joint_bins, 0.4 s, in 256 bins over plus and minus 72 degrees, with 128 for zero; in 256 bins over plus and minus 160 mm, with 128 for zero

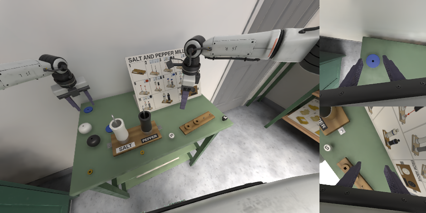R joints 108 38 -113 87 -75 79 -20, 518 -221 85, 0 0 -100, 90 -43 0, 72. L joints 97 29 -115 54 -80 71 -129, 649 307 35, 15 8 -98, 46 -89 0, 62. Torso joints 359. Base. Camera 148 -17 469, 68 -14 -72, -21 -98 0

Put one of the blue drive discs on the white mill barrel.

128 128 128 128 128 128 128 144 125 128 128 127 127 125 128 124 128 128 128 128
